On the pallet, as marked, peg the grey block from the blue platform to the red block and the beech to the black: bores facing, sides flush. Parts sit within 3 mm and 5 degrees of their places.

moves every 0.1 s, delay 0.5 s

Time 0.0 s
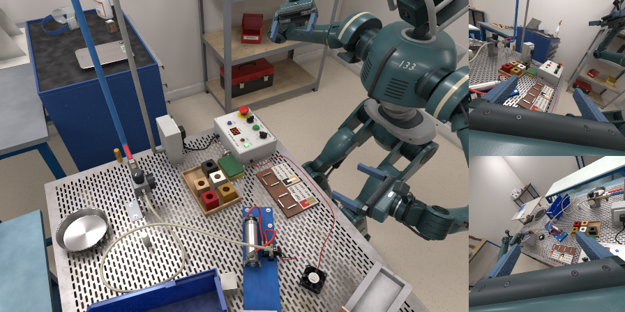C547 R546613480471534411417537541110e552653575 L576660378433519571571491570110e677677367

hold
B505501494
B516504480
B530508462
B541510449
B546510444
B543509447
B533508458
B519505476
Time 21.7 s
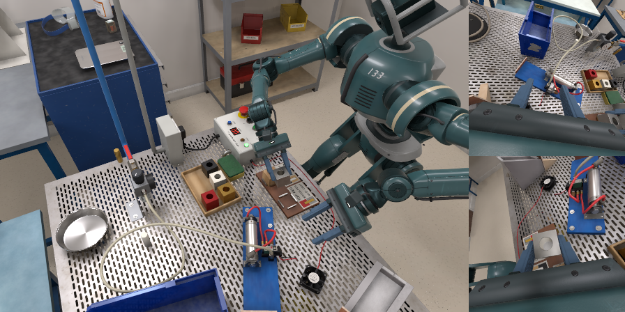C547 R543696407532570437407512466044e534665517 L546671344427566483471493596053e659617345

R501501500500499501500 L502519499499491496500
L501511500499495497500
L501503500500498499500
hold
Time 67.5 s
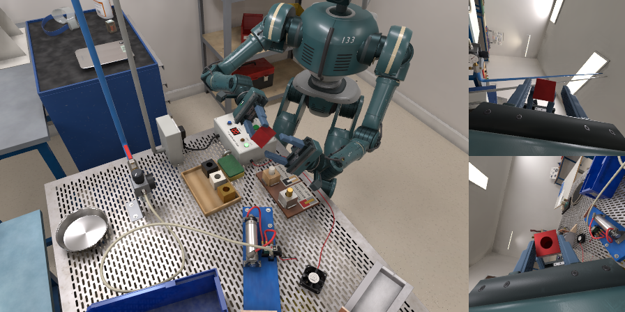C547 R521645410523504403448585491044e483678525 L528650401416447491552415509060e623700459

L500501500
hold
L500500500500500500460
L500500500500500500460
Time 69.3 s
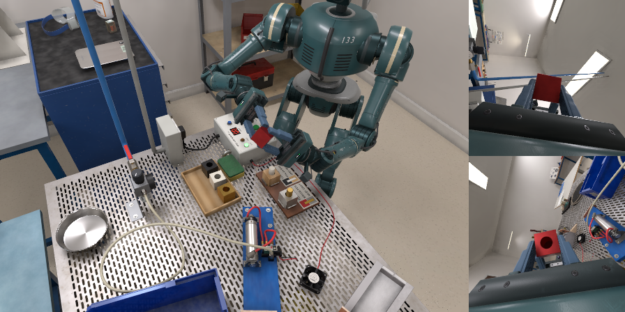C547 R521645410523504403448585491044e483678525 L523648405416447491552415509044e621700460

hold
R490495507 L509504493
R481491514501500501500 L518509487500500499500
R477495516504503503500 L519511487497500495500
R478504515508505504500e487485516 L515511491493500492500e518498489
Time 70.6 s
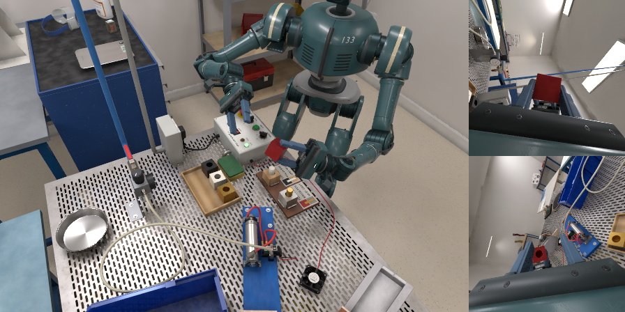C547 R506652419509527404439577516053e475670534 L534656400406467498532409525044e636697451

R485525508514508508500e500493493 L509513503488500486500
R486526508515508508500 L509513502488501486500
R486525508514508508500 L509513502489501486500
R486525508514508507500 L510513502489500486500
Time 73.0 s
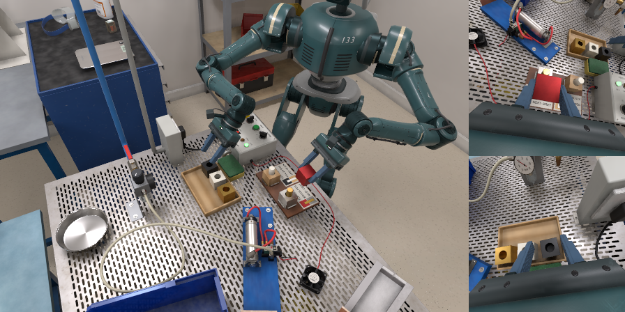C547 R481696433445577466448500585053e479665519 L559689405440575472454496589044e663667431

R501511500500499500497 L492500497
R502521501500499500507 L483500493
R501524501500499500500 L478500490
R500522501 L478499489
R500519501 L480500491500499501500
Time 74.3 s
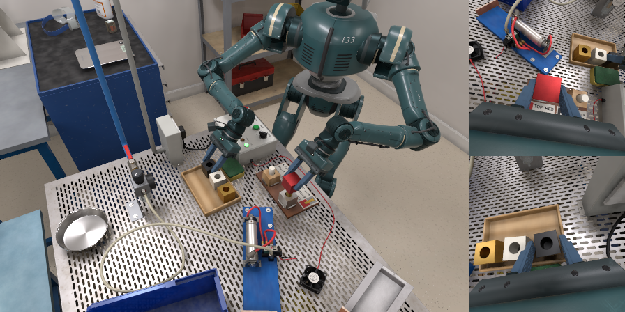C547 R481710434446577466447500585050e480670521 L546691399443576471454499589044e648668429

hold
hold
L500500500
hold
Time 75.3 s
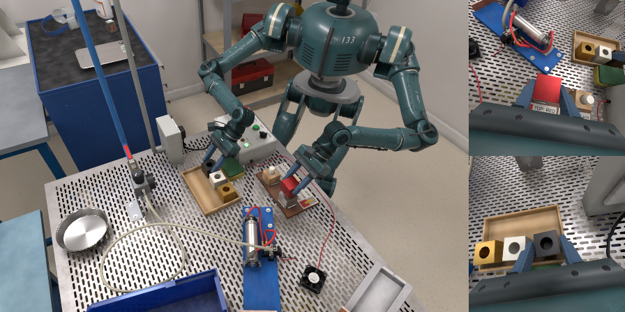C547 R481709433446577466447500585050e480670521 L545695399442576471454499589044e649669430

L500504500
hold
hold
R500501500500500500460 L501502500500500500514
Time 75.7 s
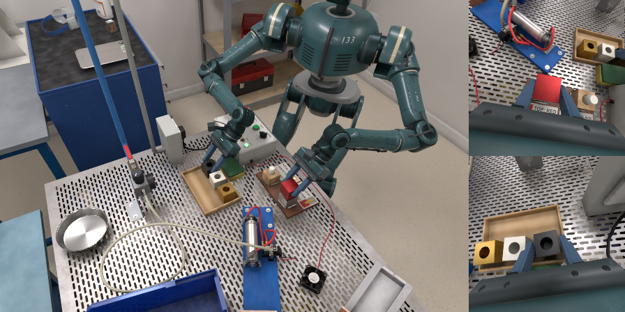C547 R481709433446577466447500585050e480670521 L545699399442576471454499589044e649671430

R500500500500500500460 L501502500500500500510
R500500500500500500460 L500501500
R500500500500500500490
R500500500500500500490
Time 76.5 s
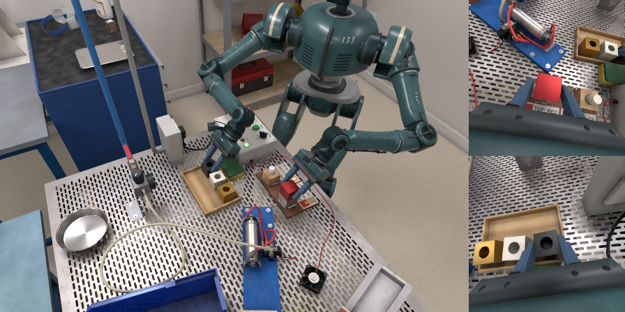C547 R481710434446577466447500585043e480670521 L545700399442576470454500589054e649672431

hold
R500486500 L500489500500500500506
R501473500 L500477500
R502467500499501497500 L499471503502500504500
R503469500498501493500 L497471507505500508500
R507477500497501488500 L496473511507499512500
R510486501497502484500 L495476515507499514500
R512490501496503482500 L495479518508499515500
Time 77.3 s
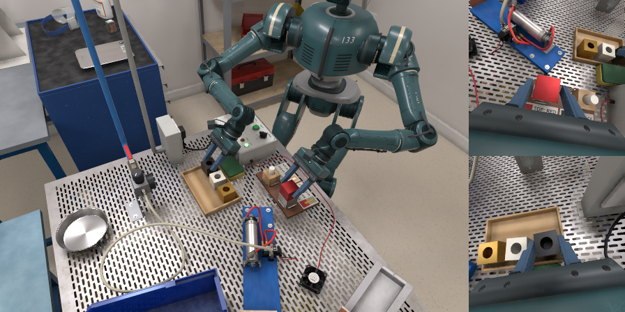C547 R481704434446577466446500584043e480668521 L545695399442576470454499589060e649669430

R514491501496503482500 L494478518508499515500
R514492501496502482500 L494478519508500515500
R514491501495502482500 L494479519508500516500
R515491501496503482500 L495480519508499515500
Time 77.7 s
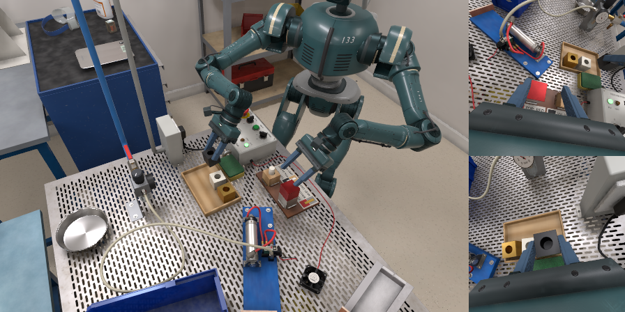C547 R484693434459584464449513585043e478665521 L544683404430568476454484587060e652670430

R515491501496503482500 L495479520508499515500
R515491501496502482500 L494479520508499515500
R515491502496502482500 L494479520508499515500
R515491501495502482500 L495479519507499515500e501513508
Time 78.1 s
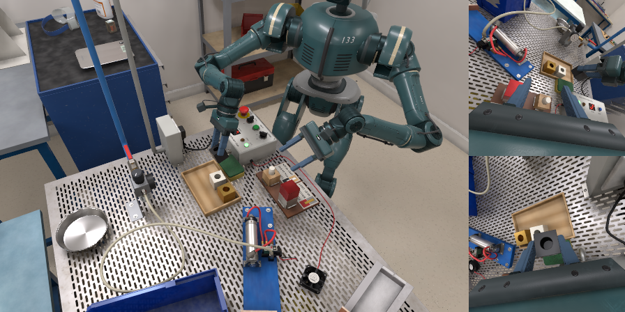C547 R490690434482589459459531586043e477667524 L542673412416552483460462584060e655674432

R514491501495503482500 L495479518507500515500e500513509
R514490502496503482500 L496480517507500514500e497515510
R514490502496502483500 L497483515506499512500e496515510
R515490501496502483500 L497487512505499510500
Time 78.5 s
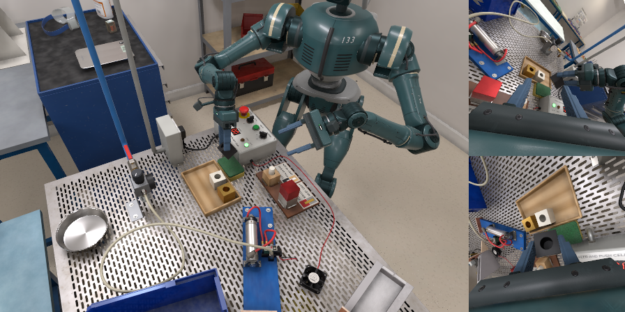C547 R497685435506588453473546585043e477669527 L539664421407534487469444577060e657680436

R515490501496502482500 L497490510504500508500
R515490501496502482500 L499494506
R514489501496503482500
R514489501496503482500
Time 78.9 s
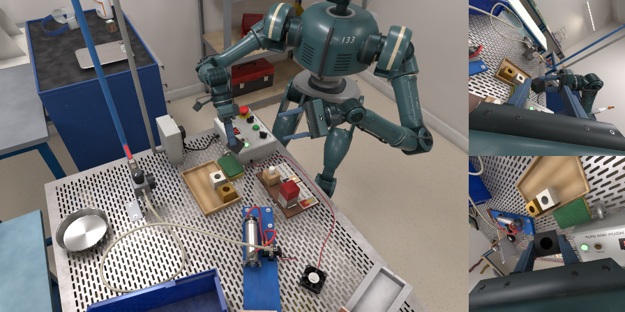C547 R504681436527580447491557582043e478673530 L538655428402515488481431570060e656686440

R514490502495502482500
R514490502495502482500
R513489501496502482500
R513489501496502482500
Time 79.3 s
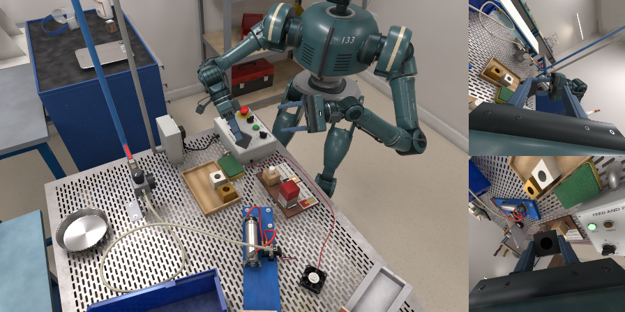C547 R510677436545567441510562578043e479677534 L537653431401508489486428568060e654689442

R513489502496503482500
R513488502496503482500
R512488501496502482500
R511490501496502484500
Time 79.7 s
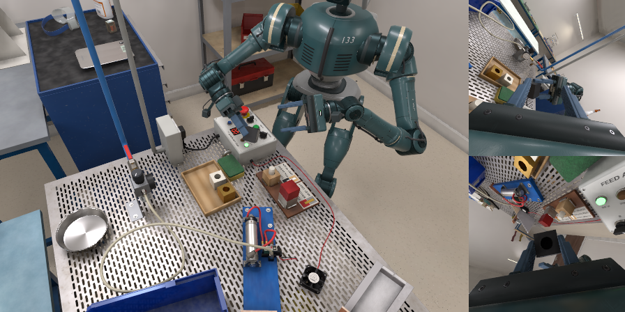C547 R516672437559548435530561573043e482684537 L537653431401508489486428568060e654689442

R510491501496502486500
R509492501497502488500
R507494501498501491500
R503497501498500495500
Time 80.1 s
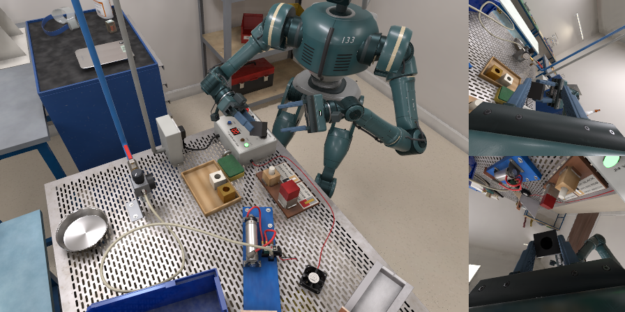C547 R522667438567526430549555568043e487691541 L537653431401509489486428568060e654689442

R500499500499500498500
R500500500
hold
L499501500
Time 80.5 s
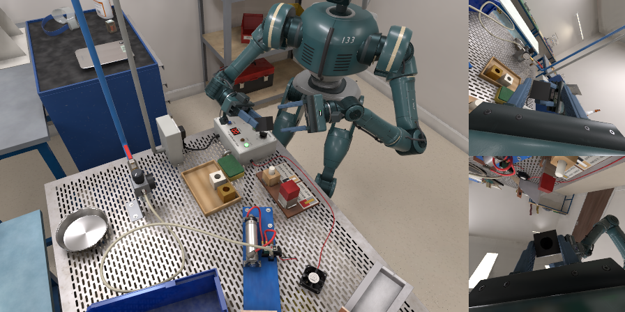C547 R526663438569510428560547564043e492696543 L537653431401509489486428568060e654689442

L492507502
L485512504501499500500
L482514506
L482513508
L485510507
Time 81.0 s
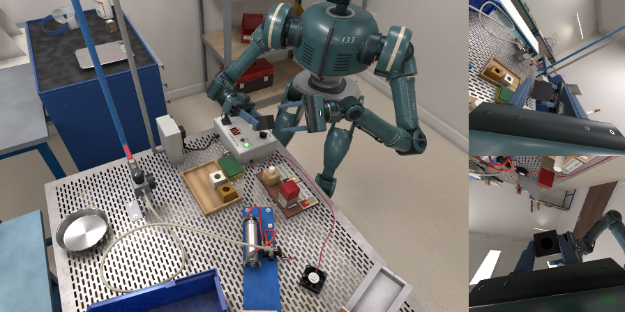C547 R526663438569508428561547564043e493696543 L537653431401508489486428568060e654689442

L489507506
hold
L499501501
L500500500
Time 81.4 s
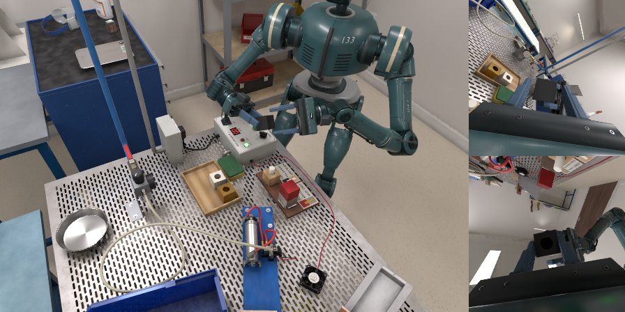C547 R526663438569508428561547564043e493696543 L530658433401509488486427567060e647693446

hold
L500500500500500500460
L500500500500500500460
L500500500500500500460
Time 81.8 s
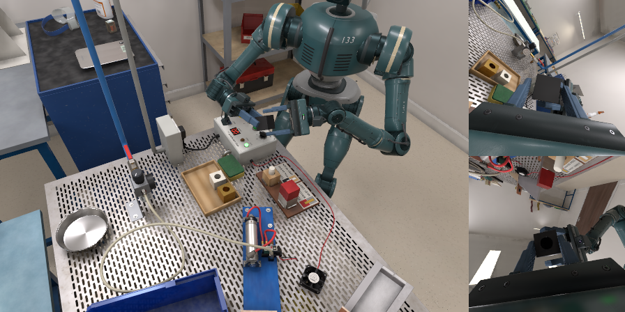C547 R526663438569508428561547564043e493696543 L527660435401509488485427567060e645695447

L500500500500500500460
L500500500500500500490
L500500500500500500490
L500500500500500500490
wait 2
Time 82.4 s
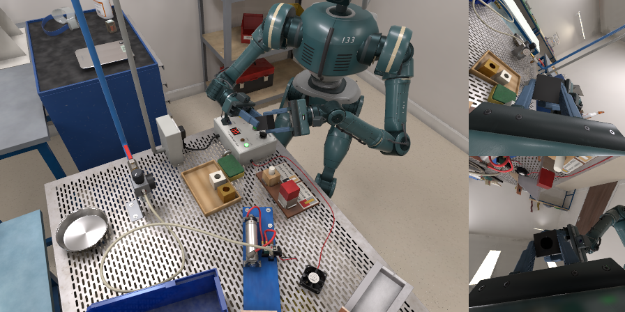C547 R526663438569508428561547564043e493696543 L527660435401509488485427567044e645695447

hold
hold
R500500500500500500514
R500500500500500500510
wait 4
R492505504 L509493496
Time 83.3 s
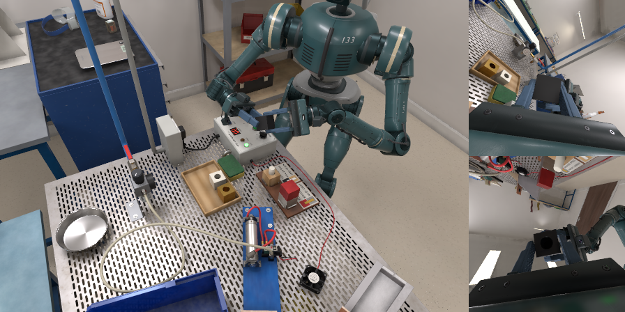C547 R526663438569508428561547564055e493696543 L527660435401509488485427567044e645695447

R485509507 L519488491e518489490
R483505508 L522492490498501496500
R485495507 L520498491495501492500
R496480502 L515507494493501488500
R509468496 L511515497493501486500
R514467493 L509519497493501485500
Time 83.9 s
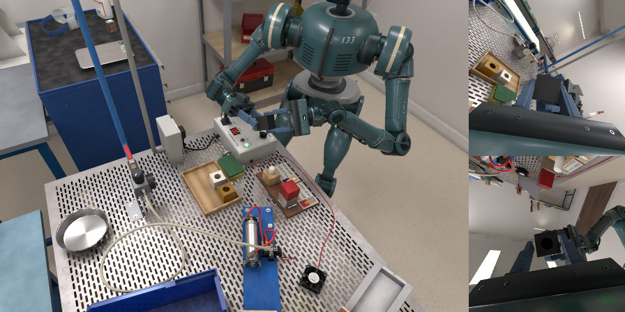C547 R524664439569508428561547564053e493697545 L530659434401509488485427567044e648693445

R512470494 L508521498492501485500
R510475495 L508521499492501485500
R508481496 L507520499492501485500
R505489498 L507520499492501485500
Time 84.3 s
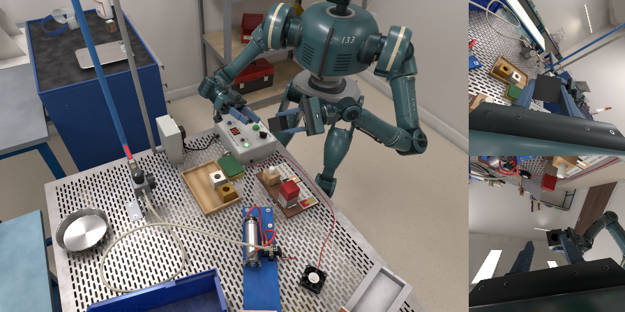C547 R520659441569508428561547564053e489693544 L537659431403522488477435573044e655685439

L507520499492501485500
L507520499492502484500
L506520499492502484500e494488492
L506520499492501485500e493489493
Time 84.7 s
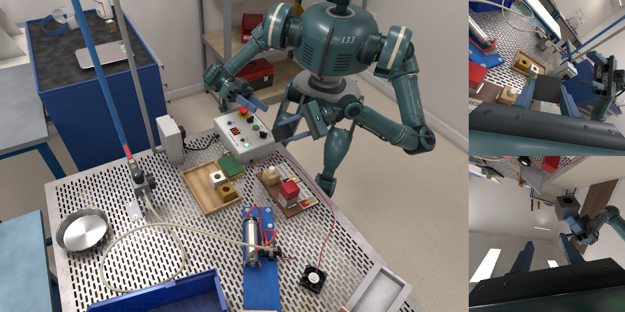C547 R525647439569508428561547564053e486688537 L541669430410542486465451580044e656680436

L507519499492501486500
L506517499493501487500
L505515500494501488500
L505512499495500490500
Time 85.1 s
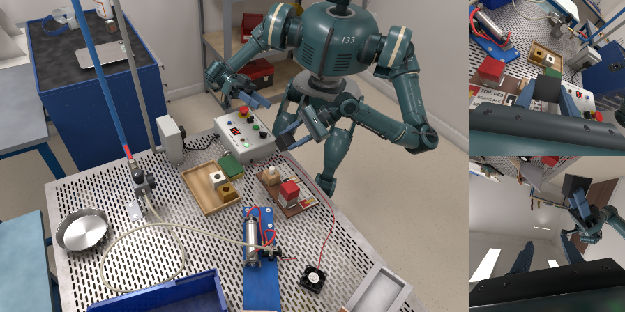C547 R526645438569508428561547564053e486688537 L544678429422560481457472586044e654676433

L504509499496500492500
L502504500
hold
L500500500
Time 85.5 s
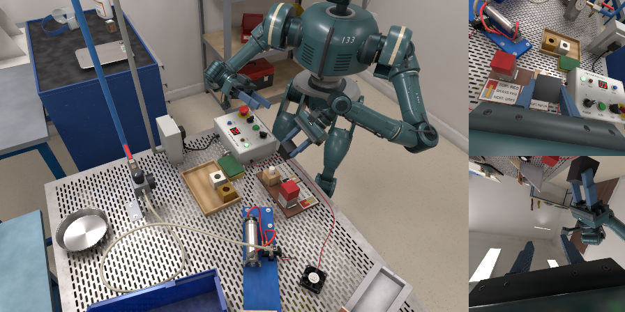C547 R526645438569508428561547564053e486688537 L546686429436572475455491589044e650673431

hold
L499500499
L492500496
L484500493
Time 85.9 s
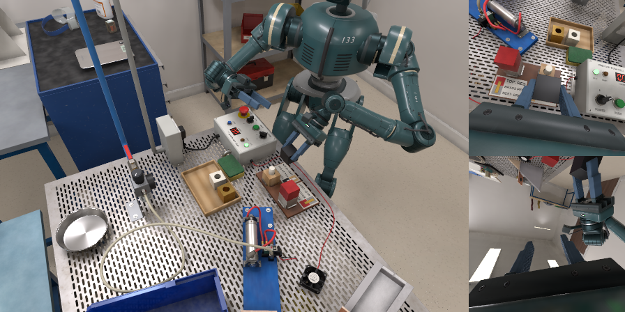C547 R526645438569508428561547564053e486688537 L548689429443577471454500589044e648672431

L479500490
L477500489
L479500490
L483502491
L489505494
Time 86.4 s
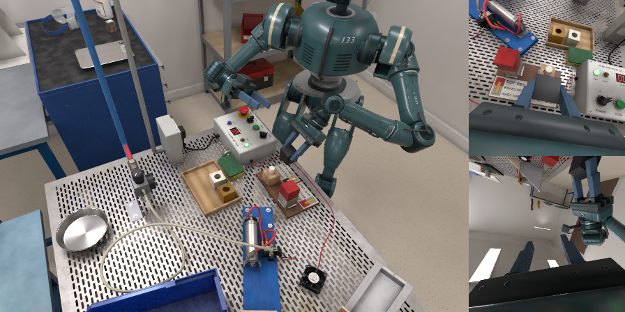C547 R526645438569508428561547564053e486688537 L545690428443577471454499589044e645672431

L494507497
L498507499
L500506500
L501506500
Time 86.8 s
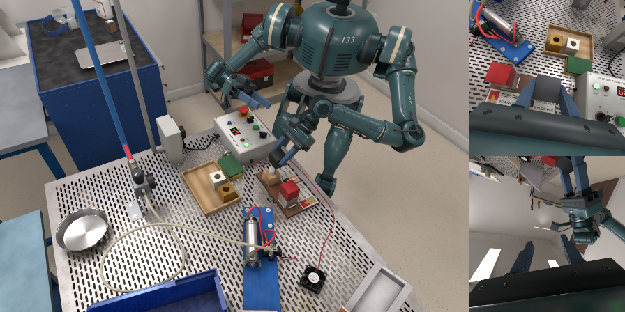C547 R526645438569508428561547564053e486688537 L536690423443577471454499589044e637671431

L501505500
L500503500
hold
hold
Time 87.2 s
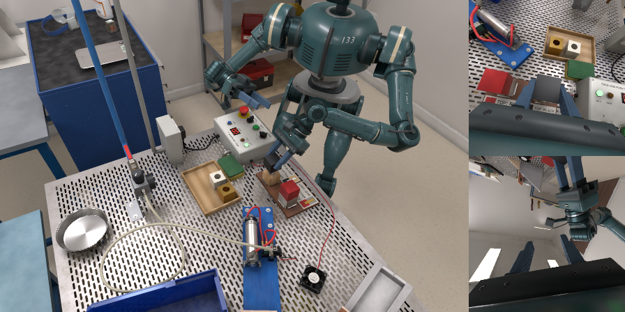C547 R526645438569508428561547564053e486688537 L533693422442577471455499589044e636672431

hold
L501504501
L501508501
L501509500
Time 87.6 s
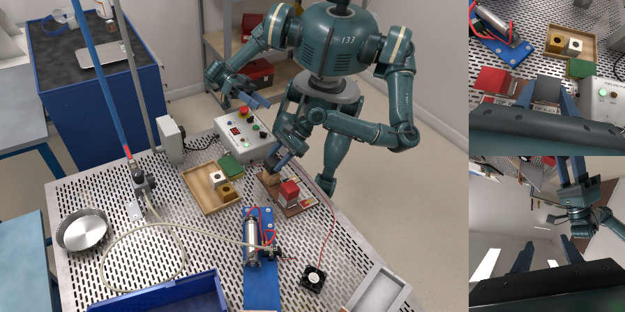C547 R526645438569508428561547564053e486688537 L533695422442577471454499589044e637673432

L500508500
L500507500
L500505500
L500503500
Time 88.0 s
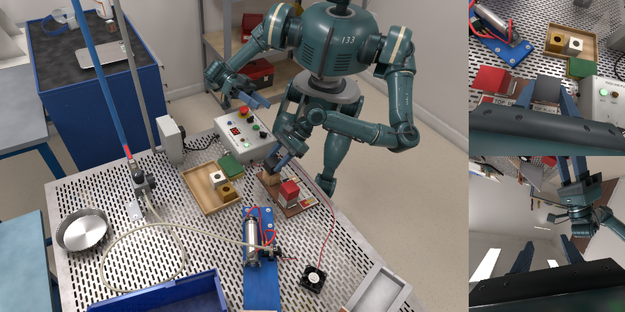C547 R526645438569508428561547564053e486688537 L533697422442577471454499589044e637674432

hold
hold
L500502500501500500514
L500502500501500500510
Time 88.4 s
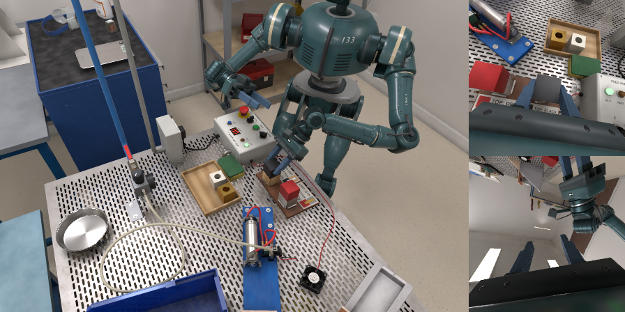C547 R526645438569508428561547564053e486688537 L533699422442576471454499589044e638675433

hold
hold
hold
hold
L500489500
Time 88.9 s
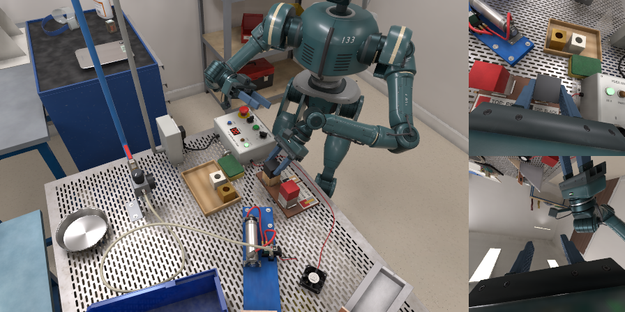C547 R526645438569508428561547564053e486688537 L534700422442576471454499589052e638675433

L500477501
L502469504
L504465508
L508464515
L511466522
